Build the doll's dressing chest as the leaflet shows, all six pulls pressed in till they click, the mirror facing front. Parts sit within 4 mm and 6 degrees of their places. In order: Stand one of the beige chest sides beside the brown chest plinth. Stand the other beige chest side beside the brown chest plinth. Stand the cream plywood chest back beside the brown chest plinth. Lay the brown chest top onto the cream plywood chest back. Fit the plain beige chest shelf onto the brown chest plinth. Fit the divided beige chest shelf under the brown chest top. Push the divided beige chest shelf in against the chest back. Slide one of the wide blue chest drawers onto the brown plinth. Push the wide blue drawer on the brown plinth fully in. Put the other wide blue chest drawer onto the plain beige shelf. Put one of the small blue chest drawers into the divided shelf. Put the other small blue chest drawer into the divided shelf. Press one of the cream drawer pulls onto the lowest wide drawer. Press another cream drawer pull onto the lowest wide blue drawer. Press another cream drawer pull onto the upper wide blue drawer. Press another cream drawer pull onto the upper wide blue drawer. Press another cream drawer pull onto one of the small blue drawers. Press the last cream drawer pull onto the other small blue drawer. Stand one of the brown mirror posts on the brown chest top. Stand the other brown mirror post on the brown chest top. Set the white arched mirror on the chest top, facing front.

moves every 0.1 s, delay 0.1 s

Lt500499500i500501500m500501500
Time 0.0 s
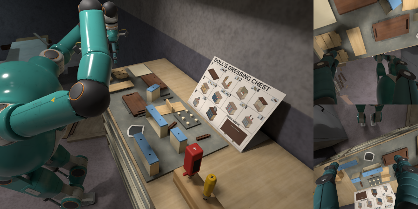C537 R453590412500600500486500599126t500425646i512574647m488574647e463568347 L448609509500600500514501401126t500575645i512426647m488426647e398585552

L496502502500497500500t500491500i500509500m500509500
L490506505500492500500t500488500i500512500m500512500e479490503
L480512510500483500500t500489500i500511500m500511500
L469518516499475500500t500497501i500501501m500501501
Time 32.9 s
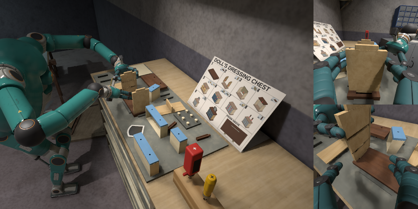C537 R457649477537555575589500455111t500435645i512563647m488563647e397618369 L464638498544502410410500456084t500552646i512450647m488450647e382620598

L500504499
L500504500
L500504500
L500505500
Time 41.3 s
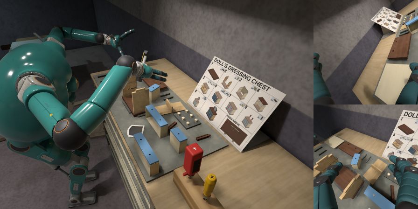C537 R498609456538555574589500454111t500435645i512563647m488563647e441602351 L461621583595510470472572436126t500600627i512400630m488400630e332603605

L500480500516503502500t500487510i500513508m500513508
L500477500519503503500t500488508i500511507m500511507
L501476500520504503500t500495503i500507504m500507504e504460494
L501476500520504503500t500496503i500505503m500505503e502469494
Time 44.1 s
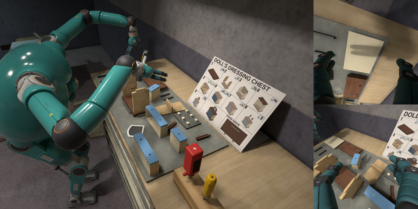C537 R498609456538555574589500454111t500435645i512563647m488563647e441602351 L468649590504600498583498556126t500581642i512420643m488419643e393580593

L500525500503509503500e512503494
L500516500
L500508500
L500503500500500500500
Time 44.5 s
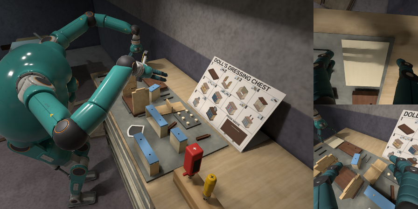C537 R498609456538555574589500454111t500435645i512563647m488563647e441602351 L468659590500600502589500545126t500581642i512420643m488419643e396581592

hold
hold
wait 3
L501504499
L501508498
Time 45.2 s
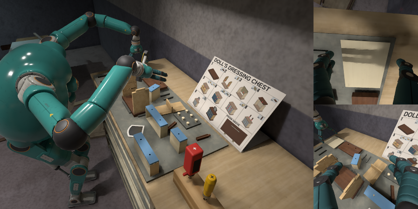C537 R498609456538555574589500454111t500435645i512563647m488563647e441602351 L468660590500600502589499545126t500581642i512420643m488419643e396581591

L502512497499501500500
L501513497
L501513499
L500510500
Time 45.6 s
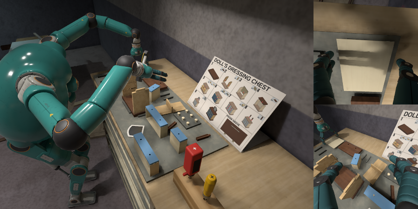C537 R498609456538555574589500454111t500435645i512563647m488563647e441602351 L469665589500600501590500544126t500581642i512420643m488419643e398583591

L500505500
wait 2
Lt500497502i500502501m500504502
Lt500496503i500502502m500505503
Li500502502m500505503
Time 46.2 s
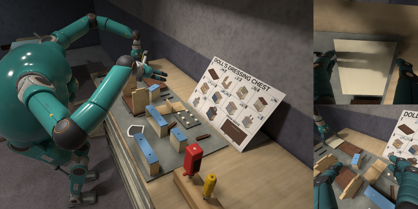C537 R498609456538555574589500454111t500435645i512563647m488563647e441602351 L469666589500600501590500544126t500580642i512421643m488420643e398583591

Lt500496502i500503502m500504502
Lt500496502i500505503m500505502
Li500506502m500505501
Lt500497501
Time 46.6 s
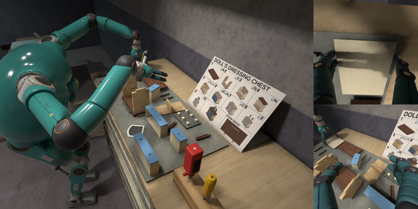C537 R498609456538555574589500454111t500435645i512563647m488563647e441602351 L469666589500600501590500544126t500575645i512424646m488426646e398583591

Lt500497500i500505500m500506500
Lt500497500i500505500m500501500
Lt500502499i500505500
Lt500496501i500502501m500504501
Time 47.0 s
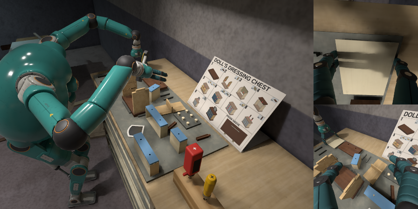C537 R498609456538555574589500454111t500435645i512563647m488563647e441602351 L469666589500600501590500544126t500574645i512430646m488429646e398583591

Lt500490504i500505503m500509503
Lt500484505i500509503m500512503
Lt500484505i500511503m500512503
hold
hold
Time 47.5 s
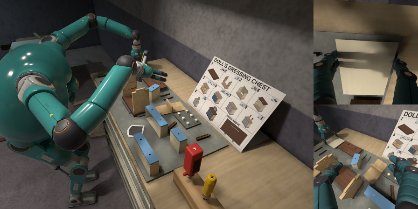C537 R498609456538555574589500454111t500435645i512563647m488563647e441602351 L469666589500600501590500544125t500573646i512431647m488431647e398583591

L500498500
L500494500
L500486500
L500480500
L500479500
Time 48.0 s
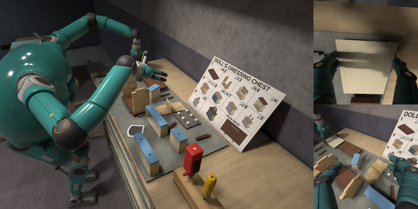C537 R498609456538555574589500454111t500435645i512563647m488563647e441602351 L469662589500600501590500544125t500573646i512431647m488431647e397581591

L500483500
L500491500
L500497500
hold
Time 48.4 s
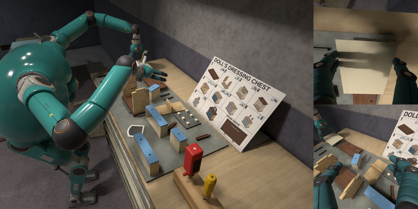C537 R498609456538555574589500454111t500435645i512563647m488563647e441602351 L469656589500600501590500544125t500573646i512431647m488431647e396580591

hold
R499498502501499501500t500509500i500492500m500492500 L501493495500503498500
R498496505t500513500i500488500m500489500 L502486489501507494500
R496492508503498502500i500488500m500489500 L503474480501513489500
